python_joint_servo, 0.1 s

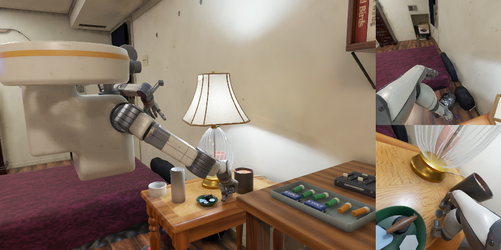R joints 50 31 -77 71 54 -34 9, 523 -86 545, 2 0 -100, 81 59 2, 18, tips 17 24 106, 17 70 107, 6 43 74, -10 40 66, -22 39 59. L joints 140 67 -119 142 -107 114 -17, 371 300 914, 56 2 -83, 3 -100 -1, 96, tips 15 12 123, 21 -106 124, 4 -106 125, -13 -107 122, -28 -104 102. Torso joints 381. Camera -191 -1001 1086, 49 86 -15, 87 -50 -3
right.servo_j([0.873, 0.538, -1.336, 1.240, 0.936, -0.594, 0.154])
right.gripper.move(0.018)
right.move_thumb(0.017, 0.024, 0.106)
right.move_index(0.017, 0.070, 0.107)
right.move_middle(0.006, 0.043, 0.074)
right.move_ring(-0.010, 0.040, 0.066)
right.move_little(-0.022, 0.039, 0.059)
left.servo_j([2.452, 1.178, -2.075, 2.473, -1.869, 1.983, -0.289])
left.gripper.move(0.096)
left.move_thumb(0.015, 0.012, 0.123)
left.move_index(0.021, -0.106, 0.124)
left.move_middle(0.004, -0.106, 0.125)
left.move_ring(-0.013, -0.107, 0.122)
left.move_little(-0.028, -0.104, 0.102)
torso.move(0.381)

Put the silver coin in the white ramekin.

right.servo_j([0.872, 0.534, -1.337, 1.232, 0.938, -0.591, 0.149])
right.gripper.move(0.012)
right.move_thumb(0.017, 0.028, 0.107)
right.move_index(0.017, 0.066, 0.108)
right.move_middle(0.006, 0.043, 0.075)
right.move_ring(-0.010, 0.040, 0.065)
right.move_little(-0.021, 0.039, 0.060)
left.servo_j([2.451, 1.177, -2.075, 2.472, -1.869, 1.982, -0.289])
